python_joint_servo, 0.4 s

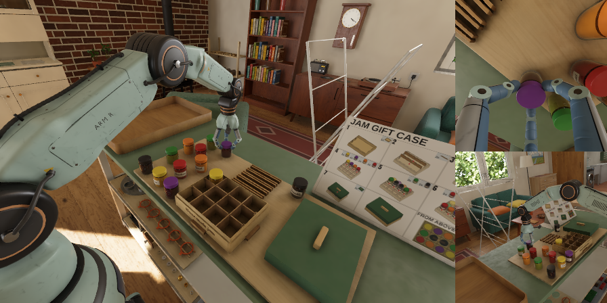R joints -12 51 60 -2 62 -92, 623 138 70, -1 0 -100, -26 97 0, 41, tips 0 -29 145, 24 14 145, -25 14 146. Torso joints 283. Base. Camera 60 -373 533, 62 56 -55, 68 -73 4
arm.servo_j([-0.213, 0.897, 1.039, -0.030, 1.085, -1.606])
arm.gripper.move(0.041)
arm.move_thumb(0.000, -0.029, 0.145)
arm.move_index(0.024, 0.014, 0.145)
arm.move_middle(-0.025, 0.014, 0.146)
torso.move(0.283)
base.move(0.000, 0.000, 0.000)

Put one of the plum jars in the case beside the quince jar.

arm.servo_j([-0.214, 0.862, 1.030, -0.029, 1.130, -1.606])
arm.gripper.move(0.025)
arm.move_thumb(0.000, -0.006, 0.135)
arm.move_index(-0.003, -0.001, 0.130)
arm.move_middle(0.003, -0.002, 0.130)
